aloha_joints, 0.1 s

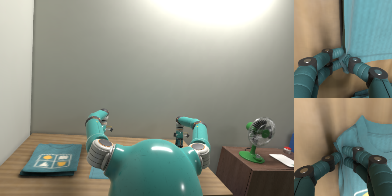R joints 121 59 -108 44 121 -93 -171, 611 -371 29, -26 1 -96, -96 5 27, 1, tips 0 -11 146, 12 6 147, -12 7 147. L joints 118 41 -91 32 -71 100 -167, 645 236 31, -26 1 -97, -96 5 26, 0, tips 0 6 146, 12 -7 147, -12 -7 146. Torso joints 356. Base. Camera -681 251 669, 96 -23 -18, -21 -97 14
[2.063, 0.714, -1.582, 0.567, -1.247, 1.749, -2.909, 0.00, 0.000, 0.006, 0.146, 0.012, -0.007, 0.147, -0.012, -0.007, 0.146, 2.109, 1.028, -1.887, 0.773, 2.112, -1.631, -2.984, 0.00, 0.000, -0.011, 0.146, 0.012, 0.006, 0.147, -0.012, 0.007, 0.147, 0.356, 0.000, 0.000, 0.000]

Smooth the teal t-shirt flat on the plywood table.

[2.060, 0.694, -1.582, 0.527, -1.246, 1.761, -2.928, 0.00, 0.000, 0.017, 0.145, 0.012, -0.018, 0.147, -0.012, -0.019, 0.146, 2.103, 1.025, -1.883, 0.761, 2.118, -1.635, -2.993, 0.00, 0.000, -0.018, 0.145, 0.012, 0.018, 0.147, -0.012, 0.018, 0.146, 0.356, 0.000, 0.000, 0.000]
